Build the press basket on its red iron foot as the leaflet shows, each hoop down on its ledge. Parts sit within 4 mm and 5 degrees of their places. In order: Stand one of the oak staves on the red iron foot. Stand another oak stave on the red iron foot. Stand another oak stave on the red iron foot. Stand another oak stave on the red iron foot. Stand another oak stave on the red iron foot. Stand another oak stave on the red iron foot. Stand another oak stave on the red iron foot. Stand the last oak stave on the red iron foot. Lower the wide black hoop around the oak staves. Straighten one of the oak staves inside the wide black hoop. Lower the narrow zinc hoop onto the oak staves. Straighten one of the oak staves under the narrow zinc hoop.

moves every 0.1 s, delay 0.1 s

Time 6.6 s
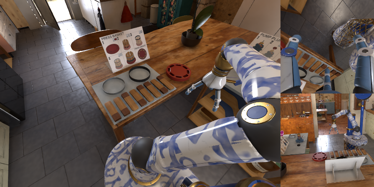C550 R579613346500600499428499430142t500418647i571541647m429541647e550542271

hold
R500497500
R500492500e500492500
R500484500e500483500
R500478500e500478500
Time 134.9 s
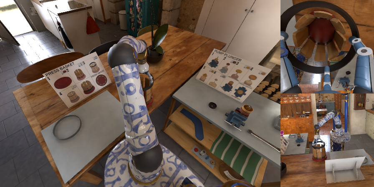C550 R503642411508600502592492538142t500397633i562535649m438535649e484552335

R499500500
R499504499498500499500
R499509498496500498500
R499512499495500499500
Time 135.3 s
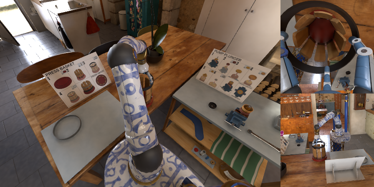C550 R503643411509600502592491538142t500397633i562535649m438535649e483552336

R499514500495500500500
R499516502497499500500
R498517502499498500500
R499513500501500501500
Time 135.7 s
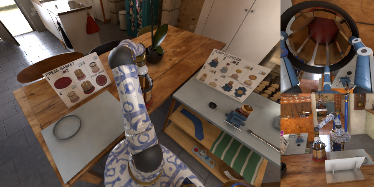C550 R503650411510599495592492539142t500397633i562535649m438535649e482557340

R500508499503502502500
R500505500503503501500
R500505501503504500500
R499505501501504499500
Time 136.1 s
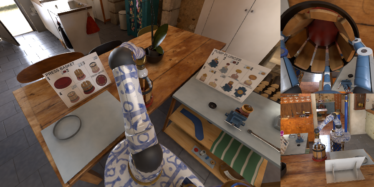C550 R502655411509600498593493537142t500397633i562535649m438535649e482558341

R498504501499502497500
R498502500498500495500
R498500498499499494500
R500499496500498495500
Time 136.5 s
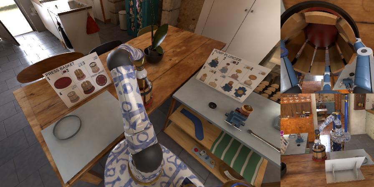C550 R502657412513599497593489534142t500397633i562535649m438535649e480560342

R500499497501497497500
R501499498501497499500
R501500499501498499500
R502500499502498500500
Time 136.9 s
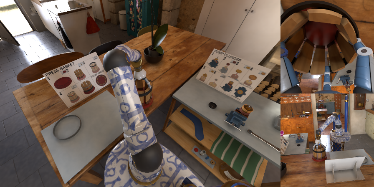C550 R502657411518598499591483537142t500397633i562535649m438535649e477560340

R502500500502497501500
R502501500502498501500
R502501500503498502500
R501501501503499503500
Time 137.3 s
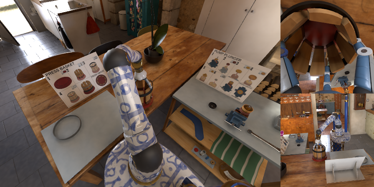C550 R503658411518598503590483540142t500397633i562535649m438535649e478558339

R501500501502501503500
R500501501500502503500
R500503501499502504500
R501504500498502504500
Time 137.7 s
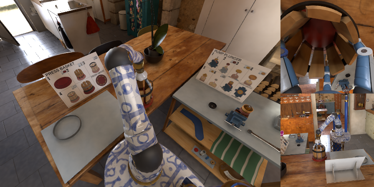C550 R503659411514599505591485539142t500397633i562535649m438535649e480557339

R501503499498502503500
R499501499498501502500
R500500500
hold
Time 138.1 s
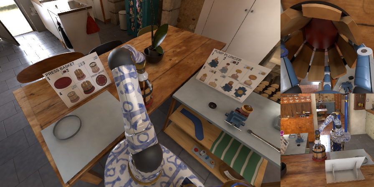C550 R503661411510600501593491537142t500397633i562535649m438535649e482559341

hold
R500503500499500503500
R501507500498499506500
R501511501498499507500
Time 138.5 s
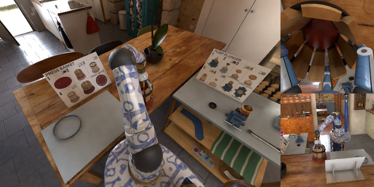C550 R503661411508600501593492537142t500397633i562535649m438535649e483559342

R501513500498499506500
R500513500499500504500
R500513500
R500513500
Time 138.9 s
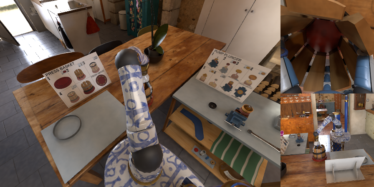C550 R503667411500600498593501538142t500397633i562535649m438535649e487562346

R500513500
R500511500
R500509500
R500507499
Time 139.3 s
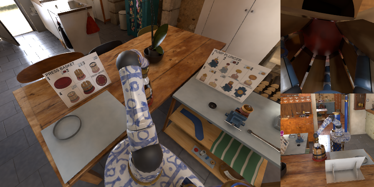C550 R503674412500600498593501538142t500397633i562535649m438535649e487566348

R500506499
R500503500
hold
hold
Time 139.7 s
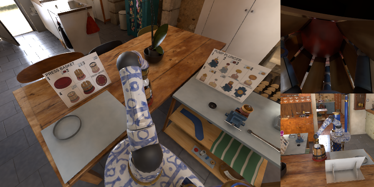C550 R503676412500600498593501538142t500397633i562535649m438535649e487567349

R500498500t500510508i503503498m497503498
R500497500t500529514i498500498m501500498
R500496500t500531512i494497498m505497498
R500496500t500522506i493496499m507495499
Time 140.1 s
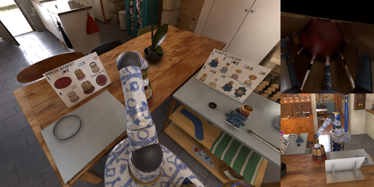C550 R503676412500600498593501538142t500408641i563536648m437537648e487567349

R500493500500500499500t500512501i492495499m508495499
R500489500t500507500i491494500m509494500
R500485500500500500500t500506500i490494500m510494500
R500482500t500507500i490494500m510494500
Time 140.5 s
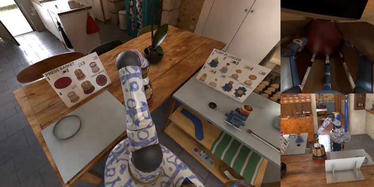C550 R503672412500600498593500538106t500434647i551530647m449530647e487564347

R499478499t500509500i490494500m510494500
R498476499t500509500i490494500m510494500
R496474498t500509500i491495500m509495500
R493473497t500509500i496497500m504497500
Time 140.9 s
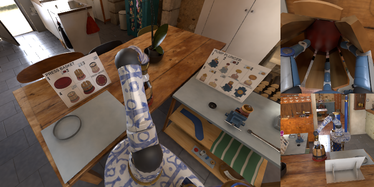C550 R503664412500600499593501538084t500444647i540523647m460523647e487561344

R491473496t500509500i497498500m503498500
R491474496t500511500
R493476496t500505499i491495498m509495498
R494477497t500516496i478487492m522487492
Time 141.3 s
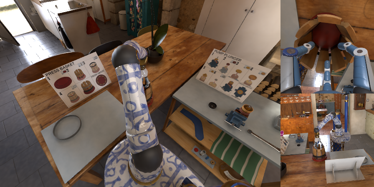C550 R500652410500600499593500538068t500455647i535520647m465520647e486555339

R493480496t500502500i500499500m501500500
R488484493500500499500t500499501i508505502m492505502
R472488485
R457492477501500499500
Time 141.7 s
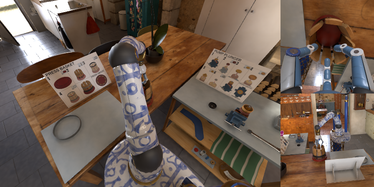C550 R495643407501600499593499538057t500461646i531518646m470518646e483549332

R447497471501500498500
R443502469501500498500
R442506468501500498500
R442509469
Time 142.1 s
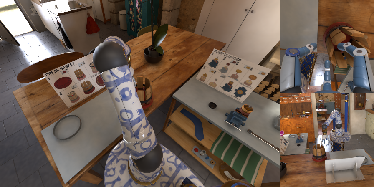C550 R475642396503600501593497538063t500460647i534520646m466520646e476545323

R442513469
R443516470500500499500
R444518470
R443519471
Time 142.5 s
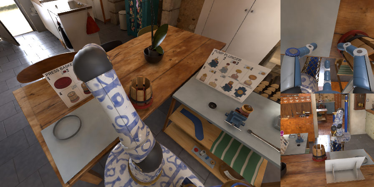C550 R450647383505600502592494538063t500460647i534520646m466520646e466545315

R444520471
R444521471
R444521471500500500500
R444521471
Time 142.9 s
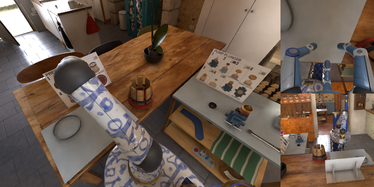C550 R425656371506600502592494538063t500460647i534520646m466520646e454550310

R444522472
R444522472
R445523472
R446524473500499500500
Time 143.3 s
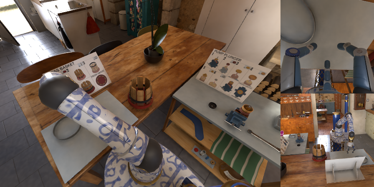C550 R401666358507600502592493537063t500460647i534520646m466520646e441561305

R451526475
R458527478
R473525487
R487520495
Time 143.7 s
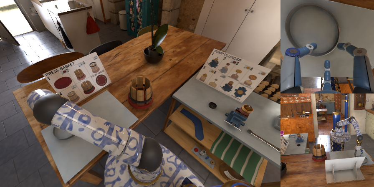C550 R378678347508600502592492538063t500460647i534520646m466520646e429579302

R496511499
hold
hold
hold
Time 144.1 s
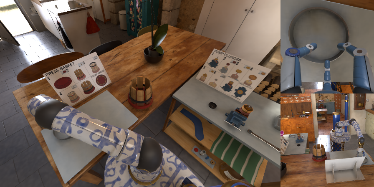C550 R376682346508600502592492538063t500460647i534520646m466520646e428581302

hold
Rt500489500i510505500m490505500
Rt500478500i517510501m483510501
Rt500480500i517510500m483510500
